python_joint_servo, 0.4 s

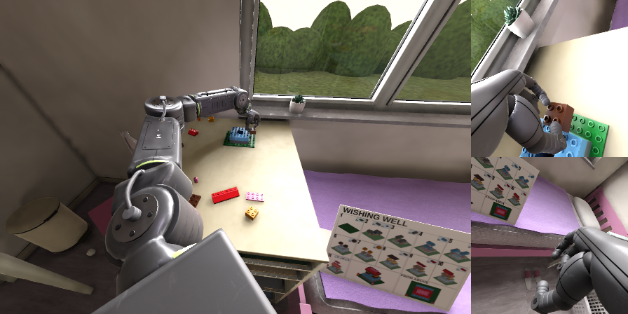R joints 117 104 -115 112 84 -57 2, 420 -468 887, 0 0 -100, 99 14 0, 22, tips 14 15 90, 13 63 92, 5 37 62, -8 34 55, -18 33 50. L joints 106 76 -113 70 94 -48 3, 552 569 894, -1 0 -100, -99 -16 1, 16, tips 14 -18 91, 15 -57 92, 5 -37 55, -8 -36 49, -18 -34 44. Torso joints 620. Base. Head 55 41. Camera 100 69 1298, 43 62 -66, 82 -57 0
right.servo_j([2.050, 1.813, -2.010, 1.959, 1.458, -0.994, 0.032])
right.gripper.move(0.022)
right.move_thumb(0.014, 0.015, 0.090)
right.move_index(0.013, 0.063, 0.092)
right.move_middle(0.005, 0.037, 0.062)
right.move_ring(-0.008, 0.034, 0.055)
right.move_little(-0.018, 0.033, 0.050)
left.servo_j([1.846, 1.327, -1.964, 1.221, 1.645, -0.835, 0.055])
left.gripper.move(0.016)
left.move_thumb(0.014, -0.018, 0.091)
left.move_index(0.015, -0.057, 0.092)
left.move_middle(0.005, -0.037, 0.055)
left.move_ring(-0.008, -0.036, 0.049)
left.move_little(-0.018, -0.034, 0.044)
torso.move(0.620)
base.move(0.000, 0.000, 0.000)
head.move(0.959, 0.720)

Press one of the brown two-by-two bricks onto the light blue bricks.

right.servo_j([2.050, 1.813, -2.012, 1.959, 1.457, -0.992, 0.032])
right.move_middle(0.005, 0.037, 0.061)
right.move_little(-0.018, 0.033, 0.049)
left.servo_j([1.802, 1.314, -1.964, 1.039, 1.925, -0.831, -0.358])
left.gripper.move(0.001)
left.move_thumb(0.014, -0.025, 0.088)
left.move_index(0.016, -0.047, 0.087)
left.move_middle(0.005, -0.037, 0.054)
left.move_ring(-0.008, -0.036, 0.047)
left.move_little(-0.018, -0.035, 0.044)
